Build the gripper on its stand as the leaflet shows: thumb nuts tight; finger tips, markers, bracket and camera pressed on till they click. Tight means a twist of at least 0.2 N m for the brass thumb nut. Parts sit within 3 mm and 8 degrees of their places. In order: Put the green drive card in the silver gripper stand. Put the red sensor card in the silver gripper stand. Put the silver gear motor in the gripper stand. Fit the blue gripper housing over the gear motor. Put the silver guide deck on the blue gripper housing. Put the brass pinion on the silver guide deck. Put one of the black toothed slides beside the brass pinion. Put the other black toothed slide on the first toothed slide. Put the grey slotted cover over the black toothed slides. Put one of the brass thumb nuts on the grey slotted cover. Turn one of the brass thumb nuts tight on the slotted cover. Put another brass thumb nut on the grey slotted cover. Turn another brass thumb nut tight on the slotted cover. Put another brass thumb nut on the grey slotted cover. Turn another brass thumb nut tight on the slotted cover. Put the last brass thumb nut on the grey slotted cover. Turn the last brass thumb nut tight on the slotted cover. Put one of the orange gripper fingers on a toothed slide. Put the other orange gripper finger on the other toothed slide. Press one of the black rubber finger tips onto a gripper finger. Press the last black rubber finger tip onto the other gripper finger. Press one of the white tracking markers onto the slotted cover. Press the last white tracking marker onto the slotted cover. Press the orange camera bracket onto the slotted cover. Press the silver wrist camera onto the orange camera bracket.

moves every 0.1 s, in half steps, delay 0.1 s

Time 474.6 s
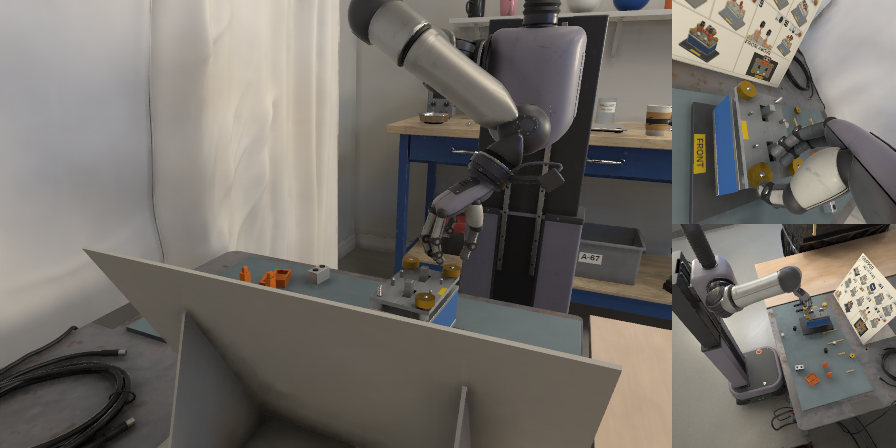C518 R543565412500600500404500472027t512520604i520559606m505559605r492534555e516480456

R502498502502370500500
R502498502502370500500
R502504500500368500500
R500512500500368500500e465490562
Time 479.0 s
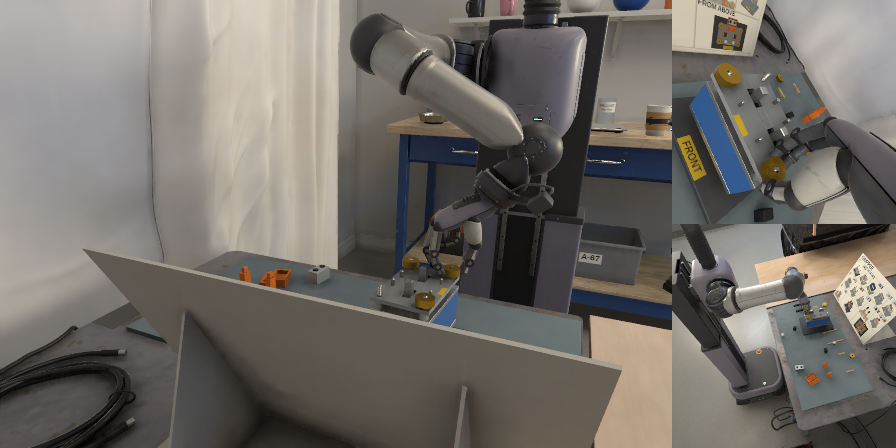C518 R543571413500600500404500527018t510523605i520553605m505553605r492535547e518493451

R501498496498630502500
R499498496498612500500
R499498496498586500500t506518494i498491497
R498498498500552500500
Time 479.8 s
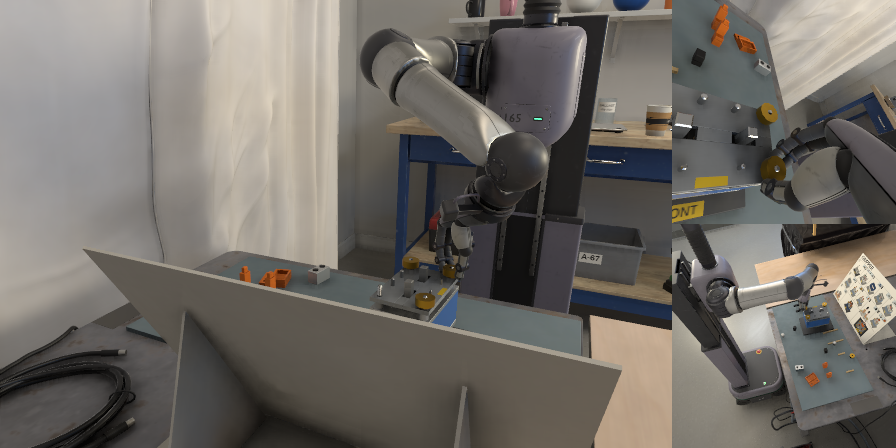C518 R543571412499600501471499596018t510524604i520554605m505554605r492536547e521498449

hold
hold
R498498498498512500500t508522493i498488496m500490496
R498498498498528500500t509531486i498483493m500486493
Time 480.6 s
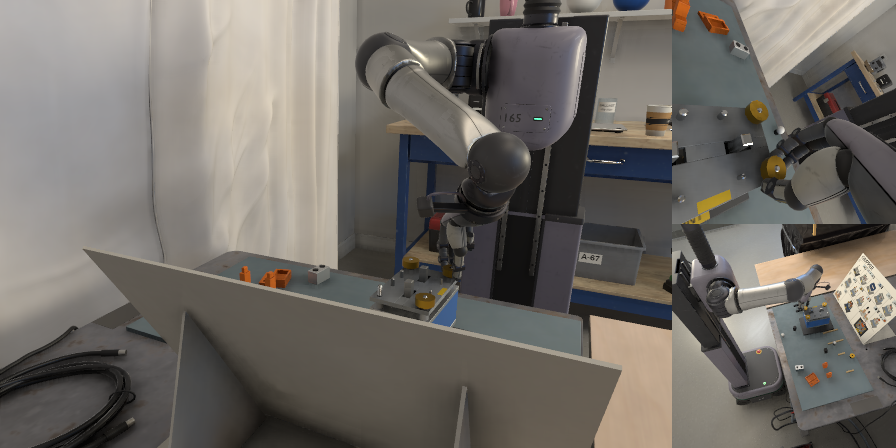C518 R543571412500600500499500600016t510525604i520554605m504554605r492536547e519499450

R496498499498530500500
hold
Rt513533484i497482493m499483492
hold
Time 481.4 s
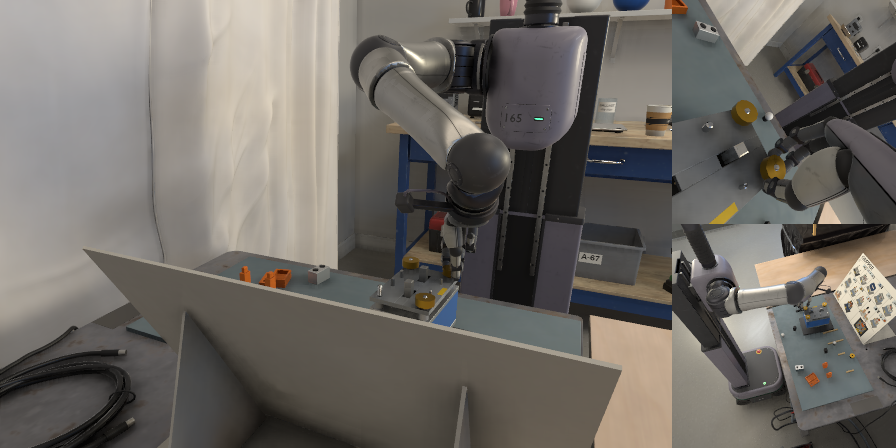C518 R543571412499600501524499597014t508526604i522553605m503551604r492536547e517500451

R494498501498530500500
hold
Rt515533484i501480492
hold
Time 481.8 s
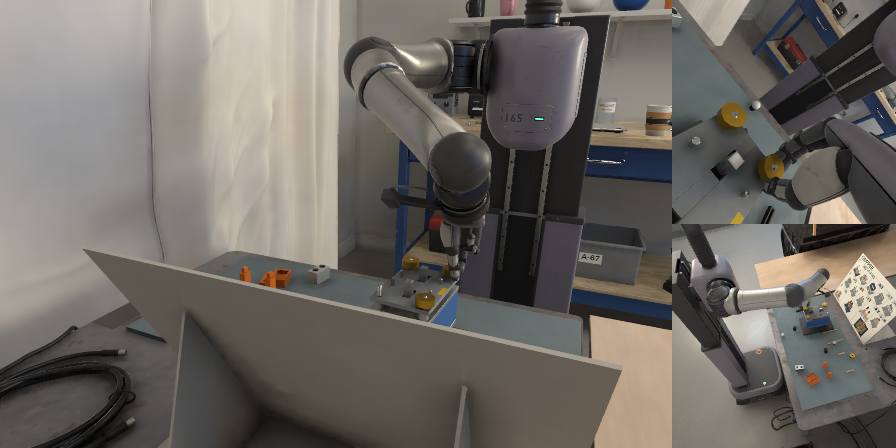C518 R544571412500600501541499591015t509526604i516555606m505551604r492536547e514500453

R490498500500506502500
R489500502500524502500t513532484i498478491m499489494
R487500502498542502500
R487498502498538502500
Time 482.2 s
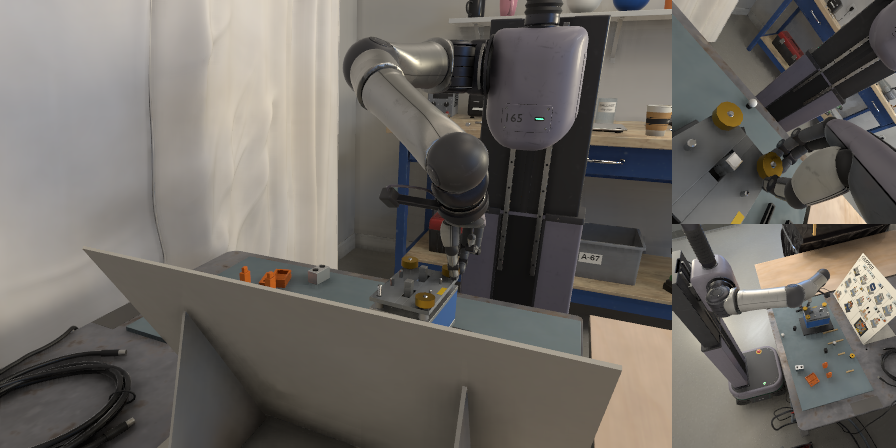C518 R544571412500600501548499588013t510527604i519555606m506549604r492536547e514501454

R489498502
hold
Rt517531484
hold
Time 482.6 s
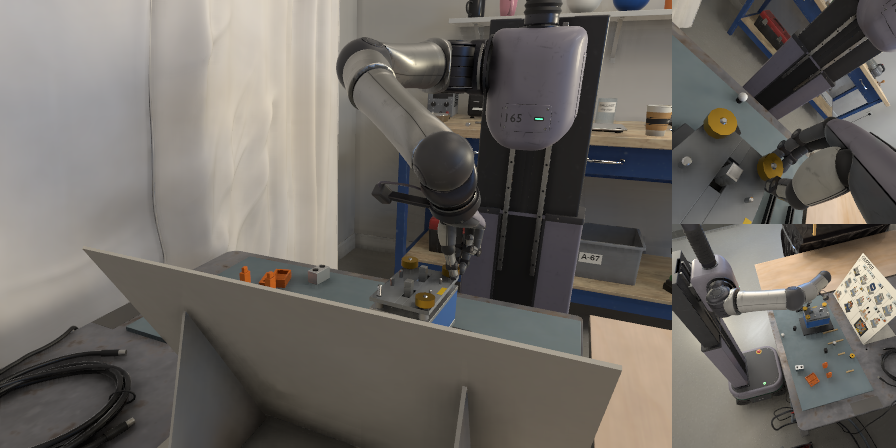C518 R544571412500600501559499581012t508527604i518555606m505550604r492536547e512501456

R489498502498506502500
R489498502498526502500
R489498502498544502500
R489498504498540500500
R489498504t518531484m499489495
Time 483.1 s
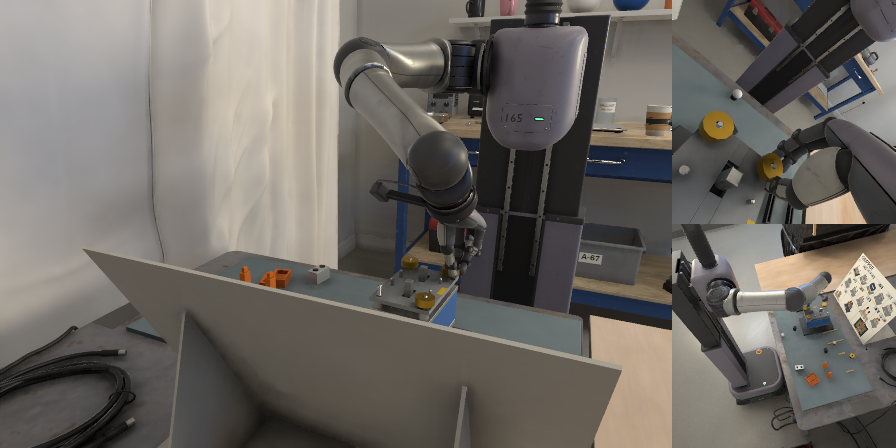C518 R544571412500600501568500574012t507528604i518554606m505550604r492536547e510500458

Rt509529486i499481493
R491498504500504502500t509531485i498479492m499487494
hold
Rt506521488i498479492
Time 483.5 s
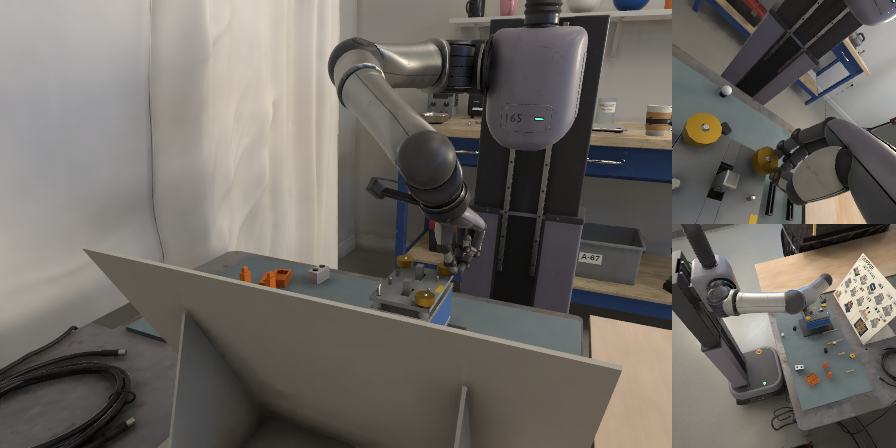C518 R544571412500600501574499567000t510538601i519554606m504543601r492536547e508500459

hold
R494500499
R490500498t506518490
Rt501500500i496488495m501500500r500500502
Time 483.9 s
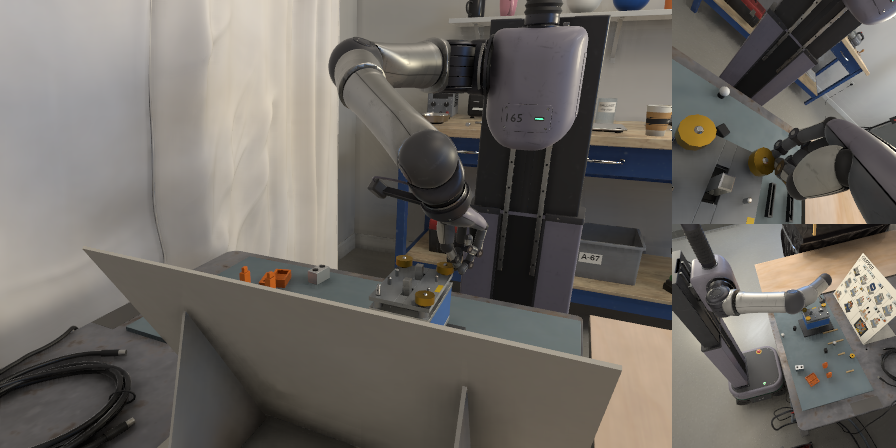C518 R544571413500600501575499566000t514550595i522550605m504540600r492536547e508500459

R487500493t499480509i497500499m501513505r500499504
Rt498468511i499508500m501521507r500499506
Rt498468511i500508500m501520506r500500506
R491502496498500502500t499465509i499508500r500499505
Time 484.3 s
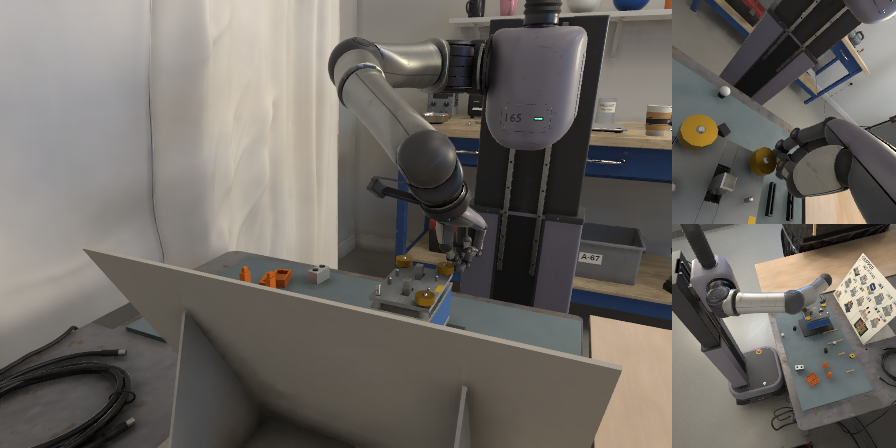C518 R544570412500600501575499566000t514548596i520554605m505546602r492535550e508500459

Rt501466507i499504500
Rt502470503i499501500
Rt501493501i500499500
hold
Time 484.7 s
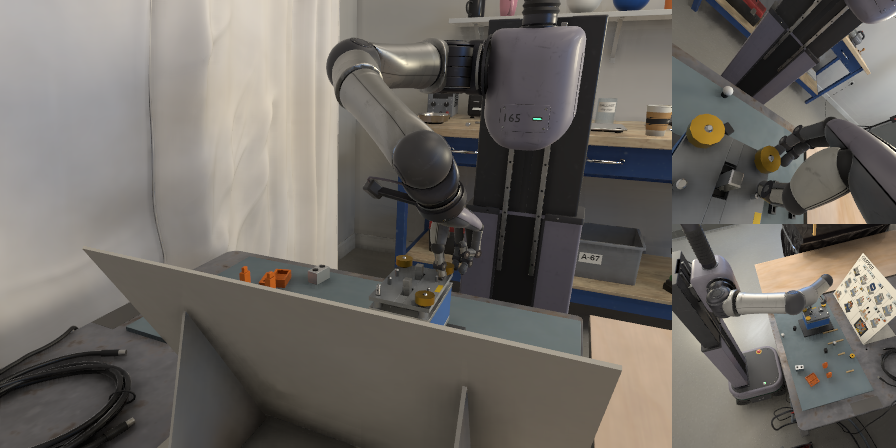C518 R543571412500600501575499566028t513519604i520561605m505559605r492534555e508500459

R499496496
R499486496t500495500
R498476498
R500468498t499495500
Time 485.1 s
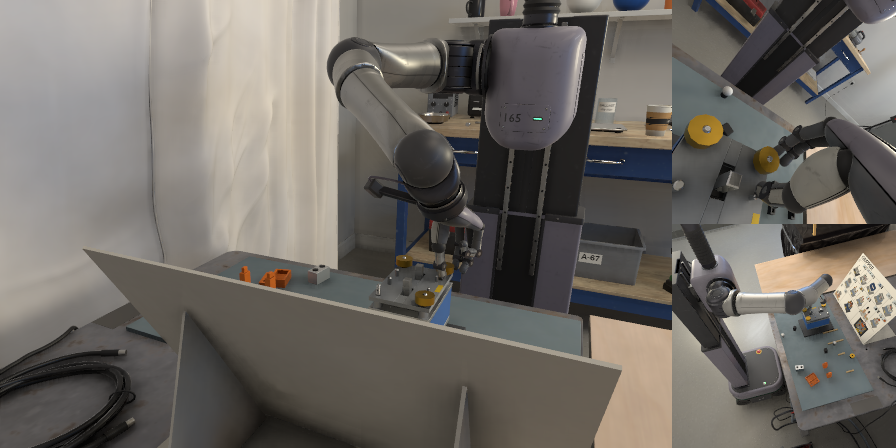C518 R543570412500600501575500566029t513518605i520560605m505559605r492534555e508500459

R502470498
R502480498t499503500
Rt500505500
hold
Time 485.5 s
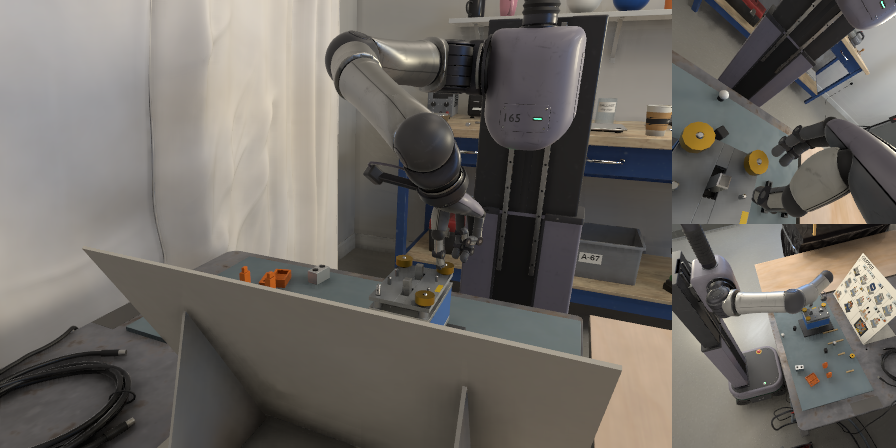C518 R543566412499600500575500566033t513514605i520560605m505559605r492534555e507497460

hold
hold
R502482502500498500500t500497500i500503500m500504500
R498464502500496500500
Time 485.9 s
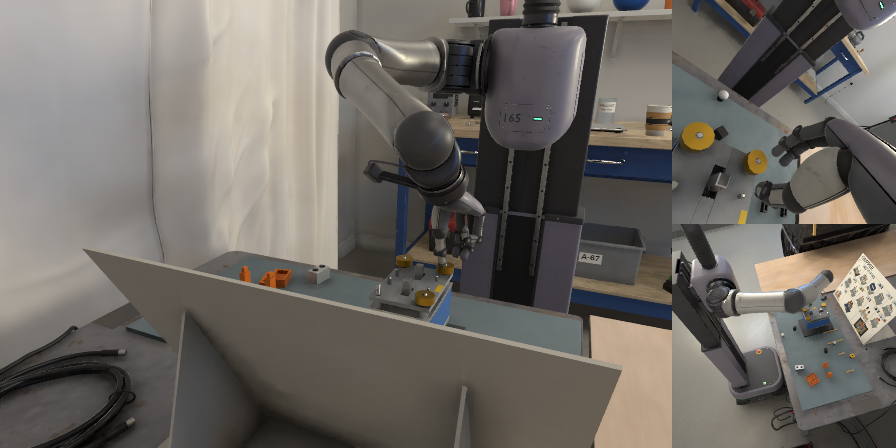C518 R543565412499600500575500566029t513518605i520560605m505559605r492534555e507497460

R485448501500482500500
R469448500500466500500
R443472499500436500500
R419500496500410500500
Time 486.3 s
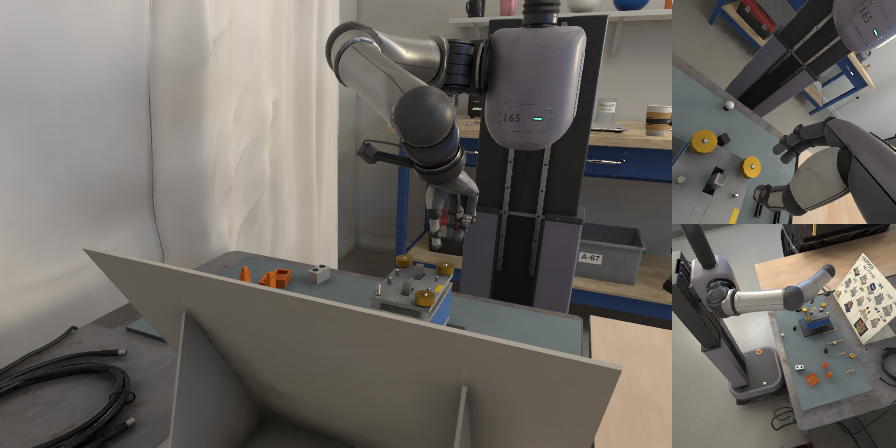C518 R539557412500600500565500576035t513515605i520563605m505563605r492534555e508494460

R401526496500392500500
R395542497502384502500e525500479
R392550498502380502500e518496483
R390550498502380502500
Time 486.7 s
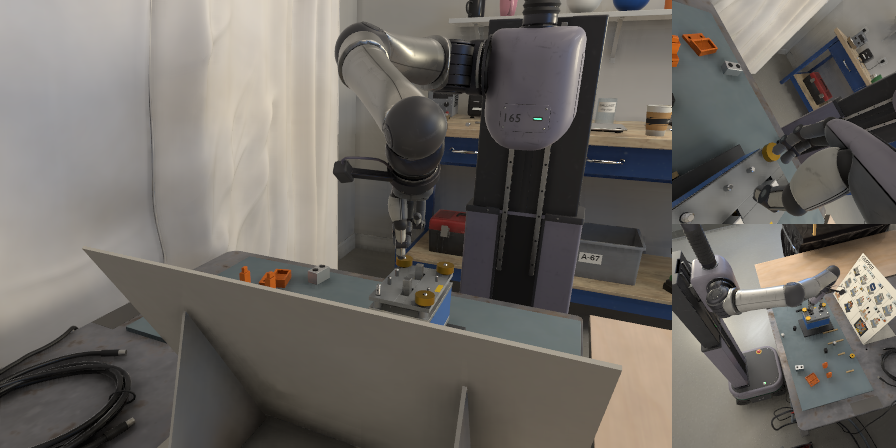C518 R522562411500600499507501600035t513515605i520563605m505563605r492534555e511495456

R388550498500380502500
R388552498500380502500
R390554498500378502500
R391554496500378502500
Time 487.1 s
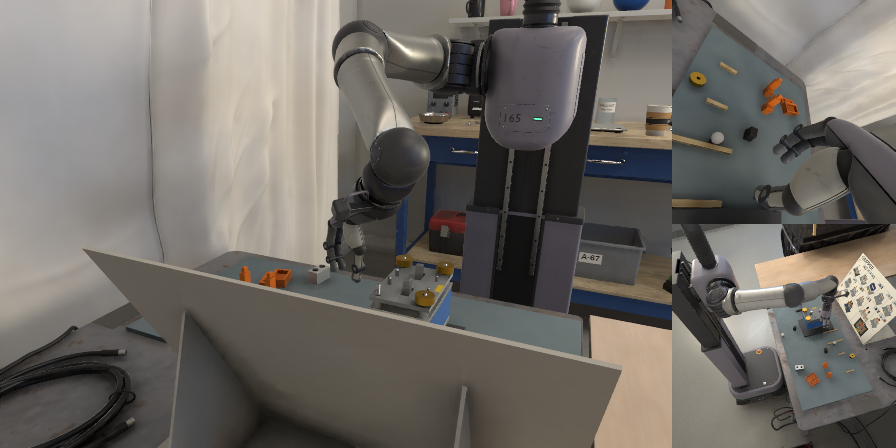C518 R502571410500600499439501580035t513515605i520563605m505563605r492534555e510494457

R391552496500378502500
R391552496500378502500
R392552498500378500500
R394552499500380500500
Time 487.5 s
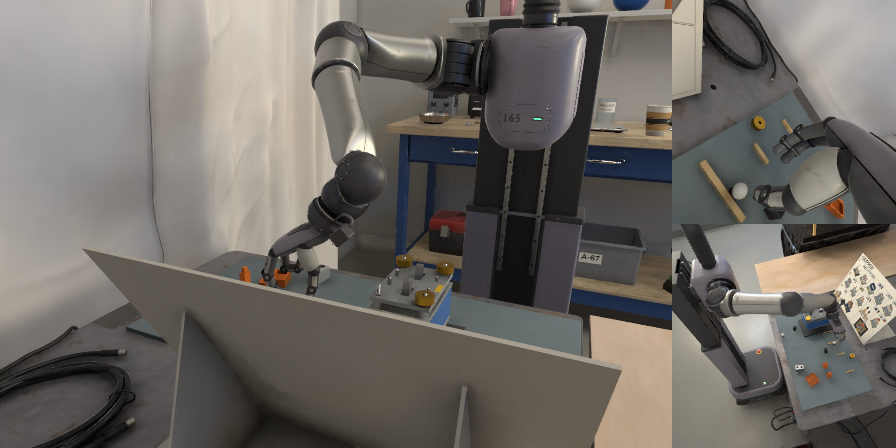C518 R482581410500600500402500519035t513515605i520563605m505563605r492534555e503493466

R398550500500384500500
R404548499500392502500
R422538500498412502500
R445526501498434502500
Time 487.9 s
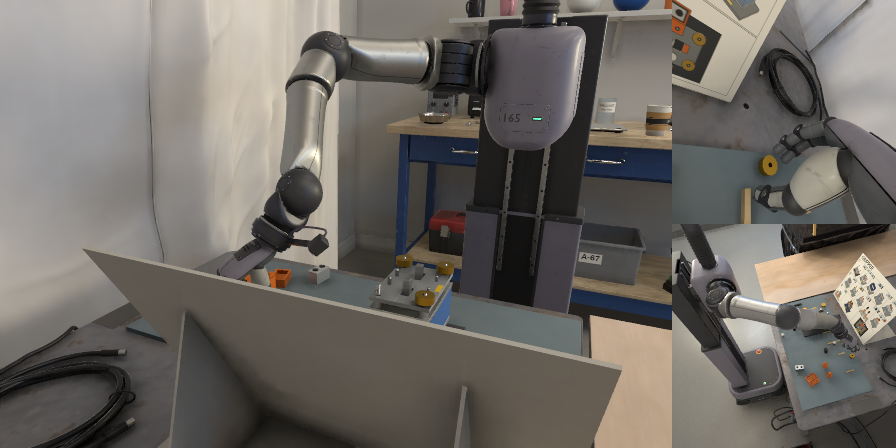C518 R464590409500600501412501453035t513515605i520563605m505563605r492534555e496496476

R469514500498462500500
hold
R498500500
hold
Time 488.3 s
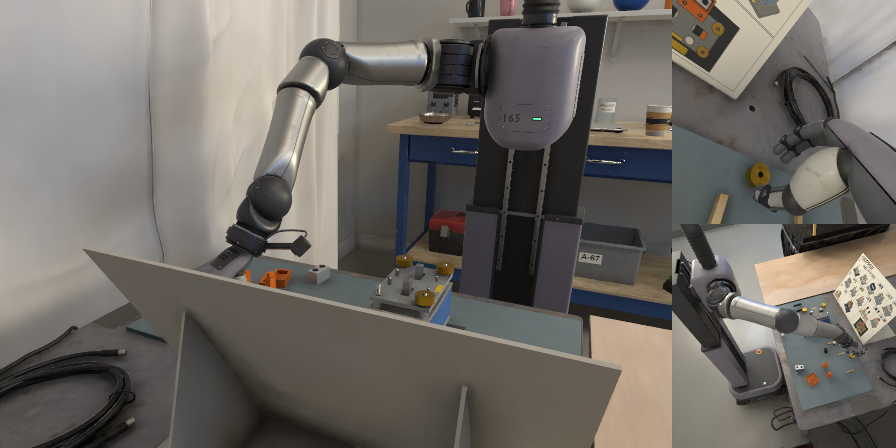C518 R459592409500600500424500435035t513515605i520563605m505563605r492534555e495499478

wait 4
R502496502
hold
hold
R502498500
hold
R502500500
R502512500500500502500
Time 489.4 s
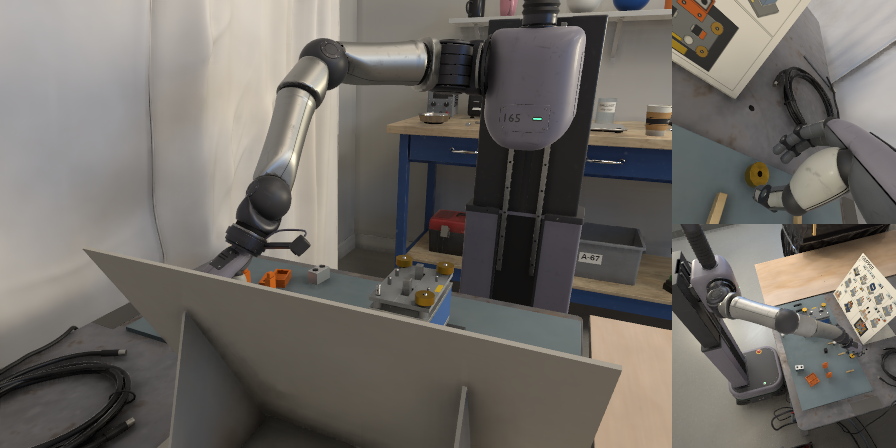C518 R458592409500600500424500435035t513515605i520563605m505563605r492534555e495499479

R500526498
R502534498
R502532498
R502520500
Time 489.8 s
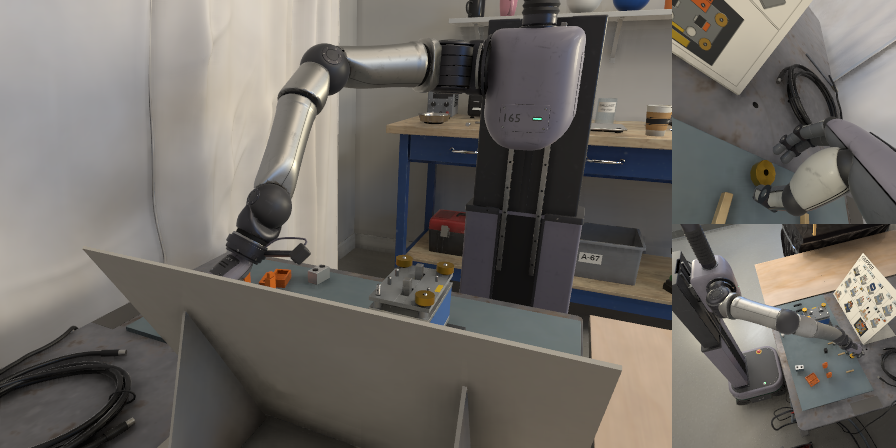C518 R458596409500600500424500435035t513515605i520563605m505563605r492534555e496502477

hold
hold
Rt500506500i500495500m500495500
Rt500507500
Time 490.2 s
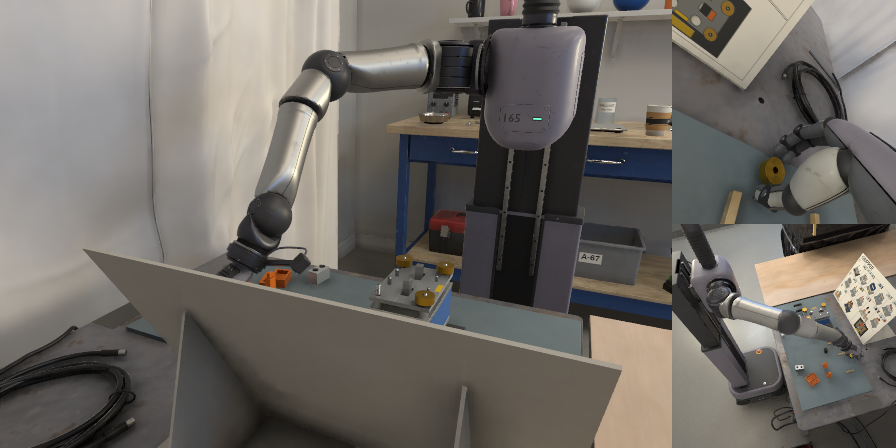C518 R458599409500600500424500435035t513515605i520563605m505563605r492534555e496504476

Ri500494500m500495500
Rt500506500i500494500m500494500
Rt500505500i500494500m500494500
Rt500503500i500494500m500494500
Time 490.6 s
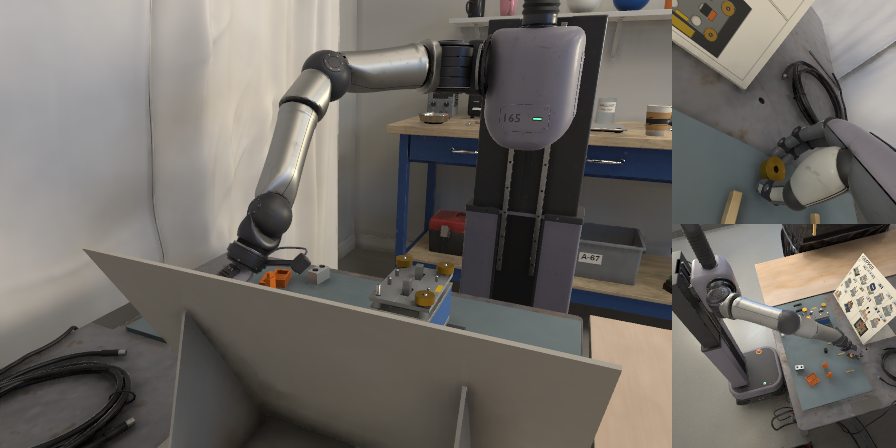C518 R458599409500600500424500435023t513522605i520557606m505557606r492534555e496504476

Ri500498499m500499499
Rt501509497i499496498m500497498r500500499
Rt501517495i499493497m500495497r500500497
Rt502520493i498491497m500492497
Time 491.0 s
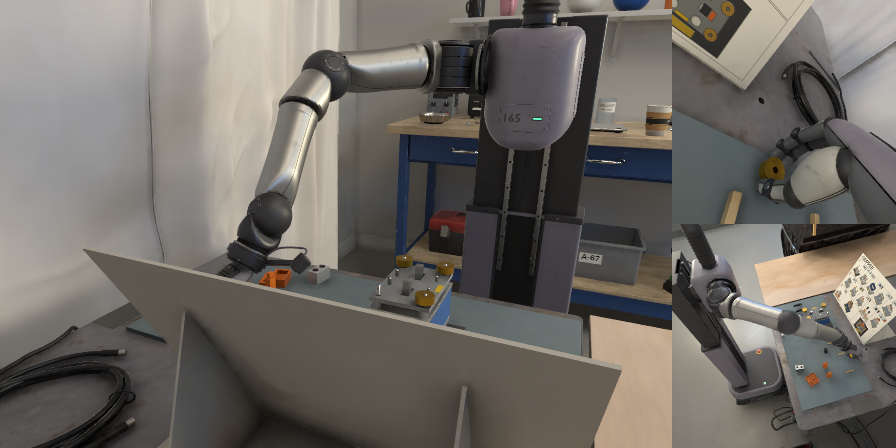C518 R458599409500600500424500435020t513522605i520555605m505554605r492534555e496504476

hold
Rt502517494i498490497r500500498
Rr500500498
Rr500500498
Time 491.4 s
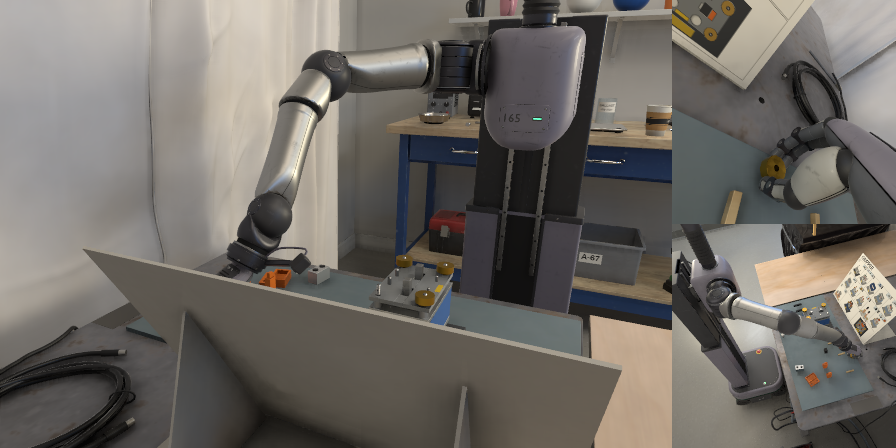C518 R458599409500600500424500435018t512525604i520555605m506554605r492534552e496504476

hold
Rt502517495r500500498
R502496500
R502486500
R502476500r500501498
R502470500
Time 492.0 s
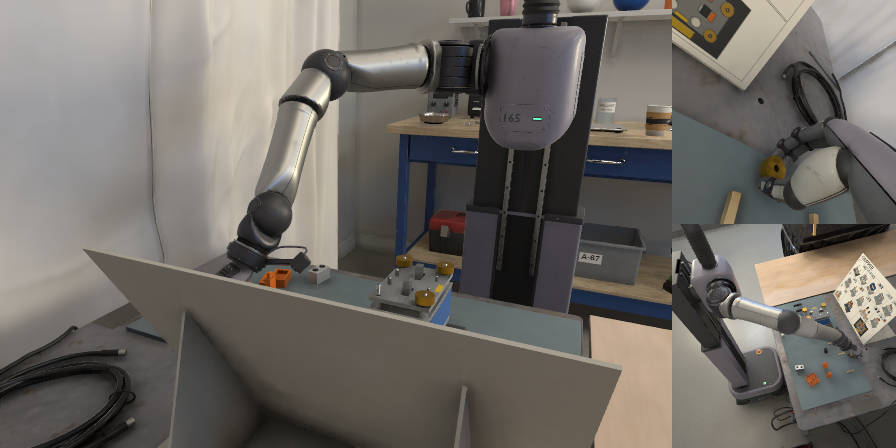C518 R458598409500600500424500435018t512524604i520555605m506554605r492534549e496504476

R502472500
R502480500
Rr499501499e496496507
hold
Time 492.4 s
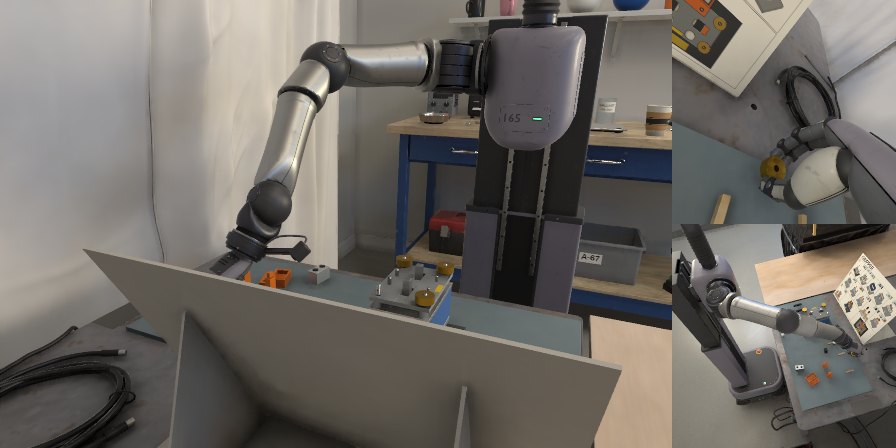C518 R458594409500600500424500435018t512524604i520555605m506554605r492535547e496501477

hold
hold
B500499500
B500491500
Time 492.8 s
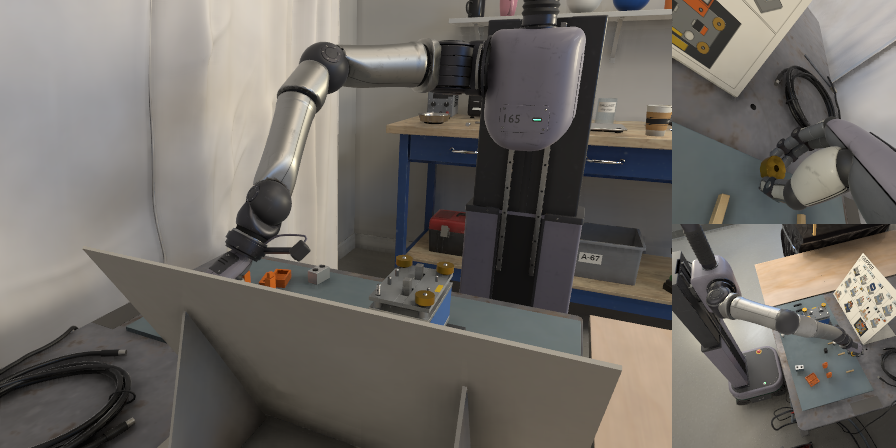C518 R458594409500600500424500435018t512524604i520555605m506554605r491536547e495501478

B500479500
B501472500
B501477500
hold
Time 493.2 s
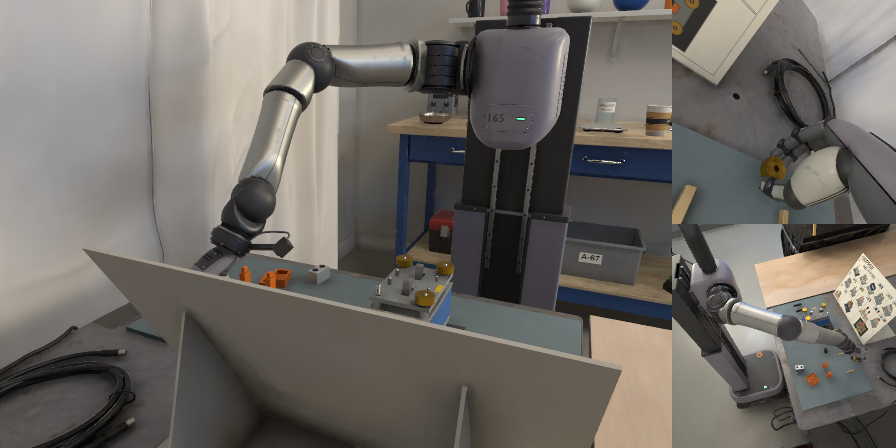C518 R450594413500600500424500435018t512524604i520555605m506554605r491536547e488501481

hold
hold
hold
hold
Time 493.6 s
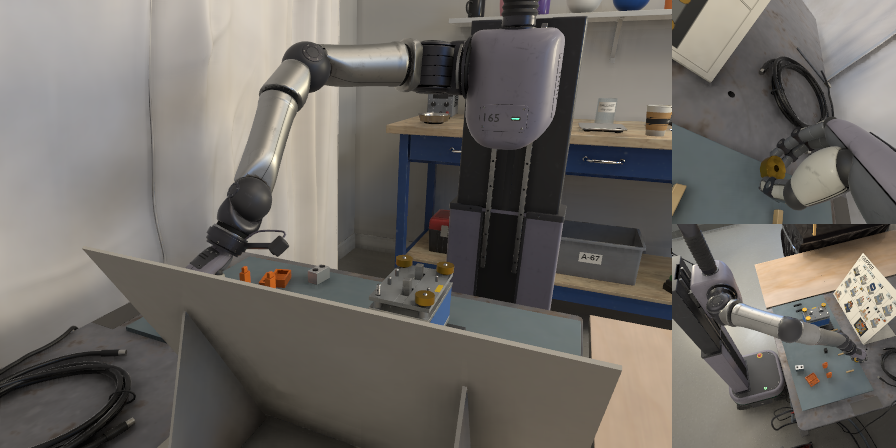C518 R450594413499600500424499435018t512524604i520555605m506554605r491536547e486501482

hold
hold
hold
R504496501
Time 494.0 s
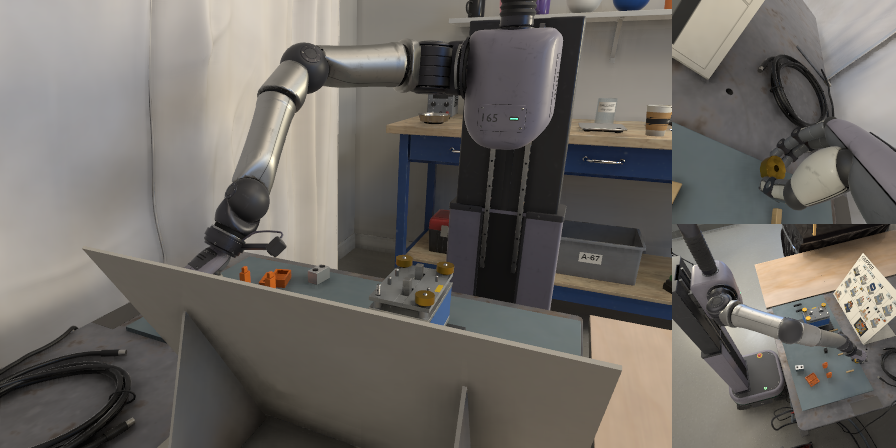C518 R449594413500600500424500435018t512524604i520555605m506554605r491536547e486501482

Rt503517494r500501500
hold
hold
hold
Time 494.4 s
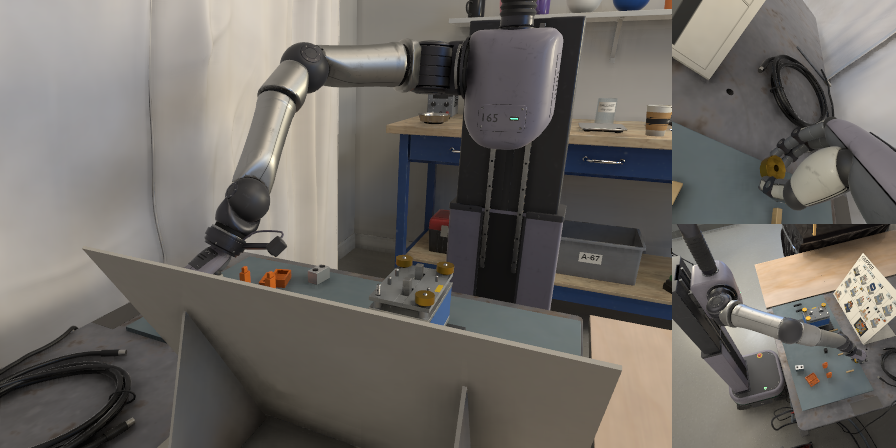C518 R449594413500600500424500435018t513524604i520555605m506554605r491537547e486501482

hold
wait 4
R506496499500476500500
R511494498500450500500
R515490497500422500500
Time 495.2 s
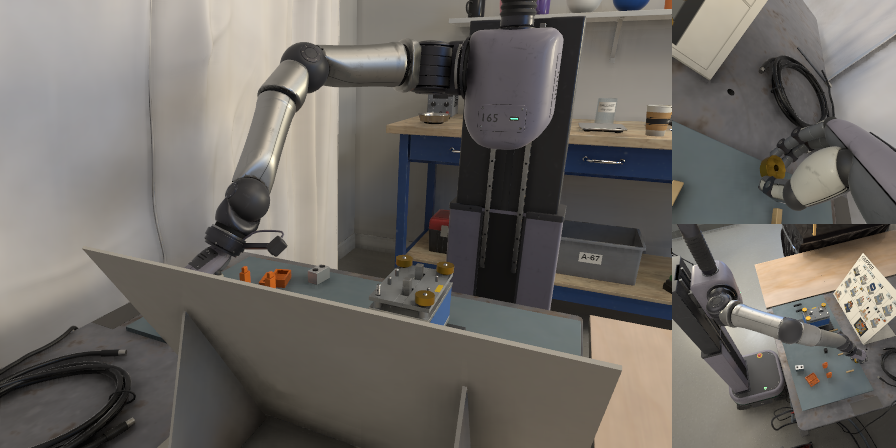C518 R450594413500600500427500432018t513524604i520555605m506554605r491537547e486500482

R519486496500402500500e534464442
R522478490498390502500e529486449
R540480496505378497500e521508468
R558472506513370495500e518512473
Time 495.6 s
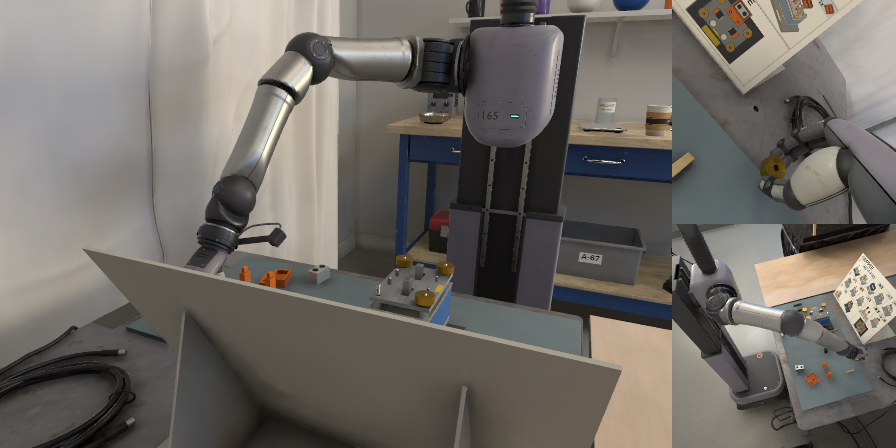C518 R451593410496600495466494406018t513524604i520555605m506554605r491537547e489497477

R565470503511378498500
R573464491504384499500
R583458482502386500500
R594450478500388500500
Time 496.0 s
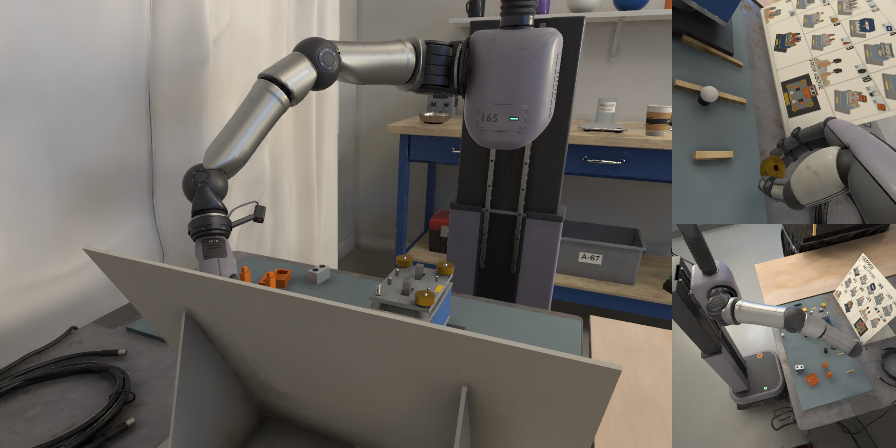C518 R461588410500600500540500408018t513524604i520555605m506554605r491537547e492500472

R605444477500390498500
R612440474500402498500
R616440473500412498500
R618438471498422500500
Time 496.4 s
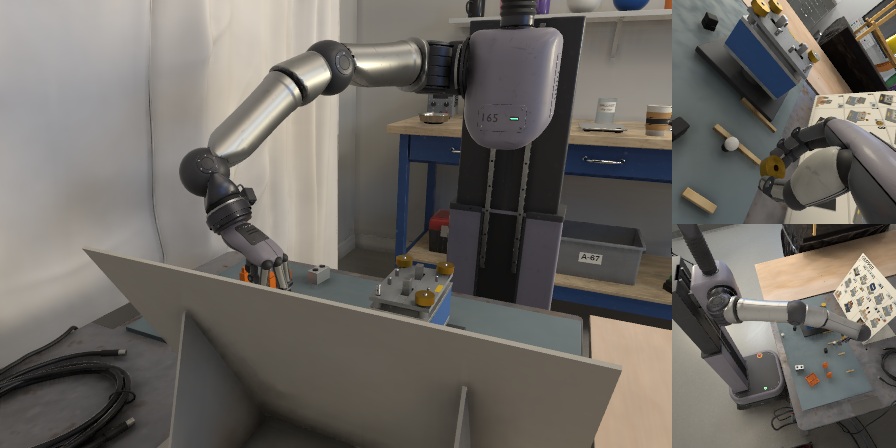C518 R478579406500600501588501452018t513524604i520555605m506554605r491537547e498500464

R618438471498426500500
R616438473500428500500
R613442474500430498500t501517495i499490497
R603452476500436498500
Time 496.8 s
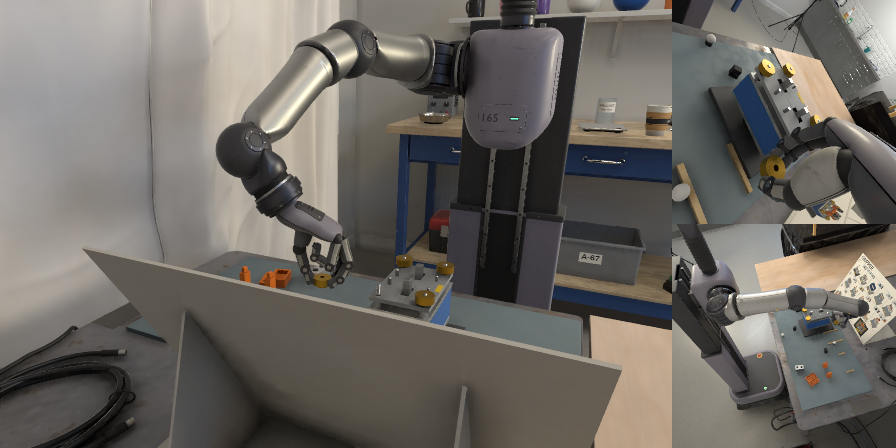C518 R498568401499600500600501496018t513524604i520555605m506554605r491537547e507493457

R588466481500446500500
R560490488500464500500
R532510494
hold
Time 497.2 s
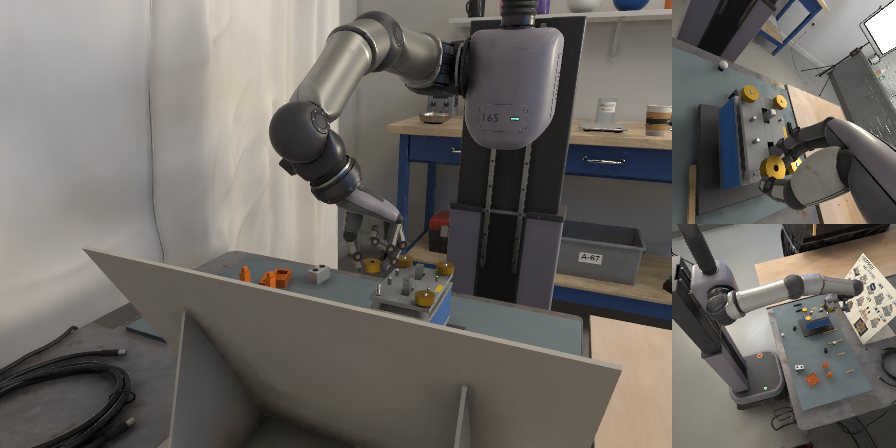C518 R514562397500600500595500530018t513524604i521555605m506554605r491537547e516491451

R504508501
R502502500500500500500
hold
hold
